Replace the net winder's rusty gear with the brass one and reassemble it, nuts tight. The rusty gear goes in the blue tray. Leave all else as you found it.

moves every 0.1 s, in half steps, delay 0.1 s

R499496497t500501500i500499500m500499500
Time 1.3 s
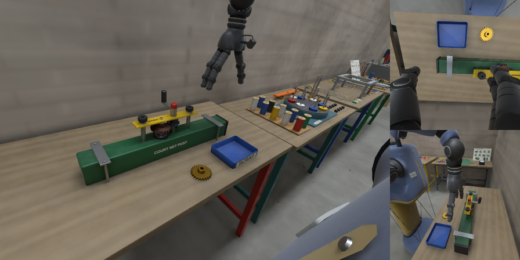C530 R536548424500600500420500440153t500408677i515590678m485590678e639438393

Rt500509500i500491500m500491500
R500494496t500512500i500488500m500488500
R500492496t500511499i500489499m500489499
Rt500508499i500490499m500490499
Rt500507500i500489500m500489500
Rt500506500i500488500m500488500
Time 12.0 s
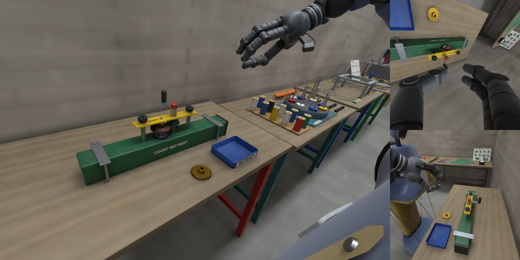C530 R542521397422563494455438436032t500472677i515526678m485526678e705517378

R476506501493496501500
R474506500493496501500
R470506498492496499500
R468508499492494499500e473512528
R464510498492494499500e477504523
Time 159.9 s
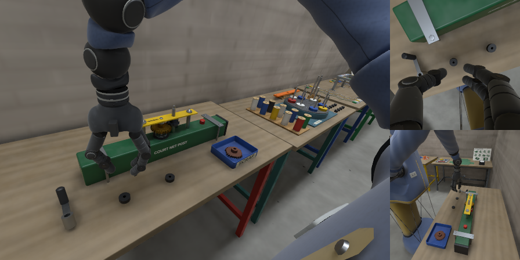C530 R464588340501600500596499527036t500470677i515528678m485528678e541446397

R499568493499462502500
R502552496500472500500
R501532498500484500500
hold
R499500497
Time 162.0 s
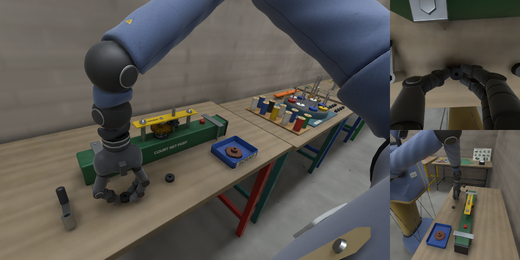C530 R463612339501600500585499553020t500479675i515522678m485522677e527462400

R502426496500458500500
R499410497500454500500e540432478
R498400499501452498500e546426474
R500394506501452498500e557428474
R500398520500452500500e565438480
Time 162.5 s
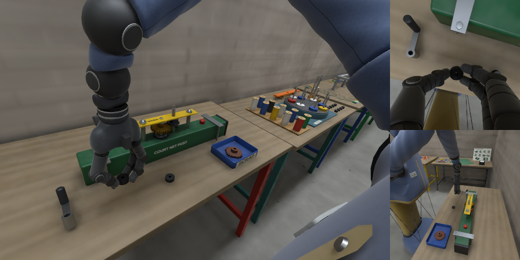C530 R463592339500600500561500579020t500479675i515522678m485521677e537447395

R502408542500454500500e570446488
R503422564498454499500e569460496
R504442584499452497500
R505458596501452498500
R505470597502454501500
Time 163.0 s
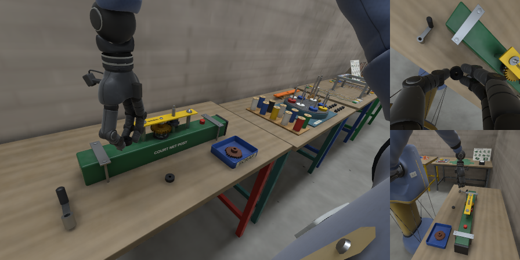C530 R464570353500600500522500597020t500479675i515522678m485521677e555433392

R505472597502454501500
R505476596501452498500e535488499
R505480591501452498500e526488496
R502496577502452501500
R504514558502456501500
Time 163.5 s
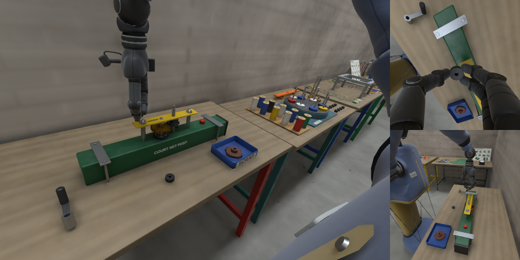C530 R466564381501600499476501597020t500479675i515522678m485521677e567430393

R502528531503472499500
R501528509
R499518497502498501500
R500504496
hold
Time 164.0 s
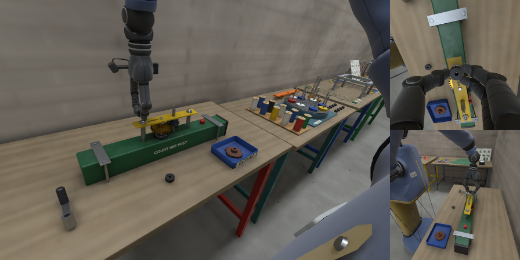C530 R466570388501600500459501591020t500479675i515522678m485521677e566433395

hold
R499500497
R498504495500504500500
R498506495500522500500
R499506497500544500500
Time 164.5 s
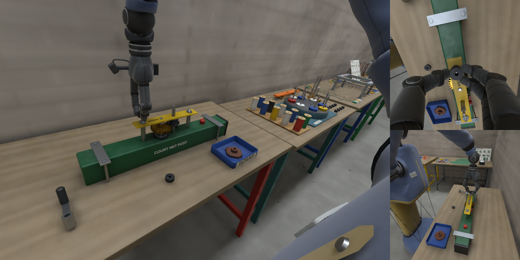C530 R466570387500600500460500592020t500479675i515522678m485521677e566433396

R499508497500564500500e496522516
R499508497500578500500
R497504497502588501500
R496500498502592501500t500514495i500486495m500487496
R496498498500566500500
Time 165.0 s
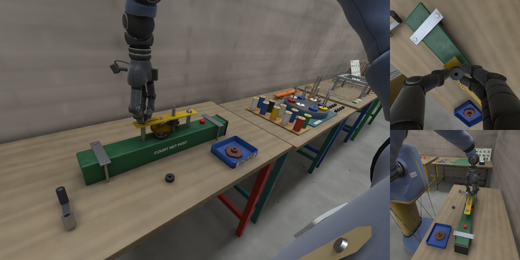C530 R466573387500600500518500598020t500479676i515521677m485521677e566438400

R496498498500528500500
hold
hold
R497498497500540500500e499508508
R496498498500582500500
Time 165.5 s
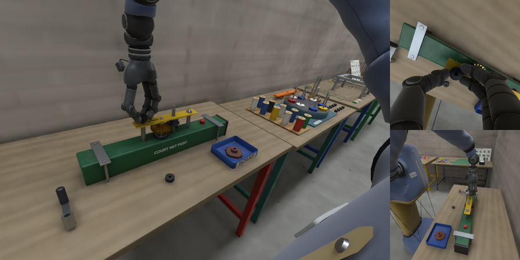C530 R466573387500600500546500589020t500478676i515521677m485521677e566441402

R496498498500600500500
R498498499500600500500t500514495i500488496m500489496e503528519
R498498499500600500500
R498498499502602501500
R500498500502602501500e504526521
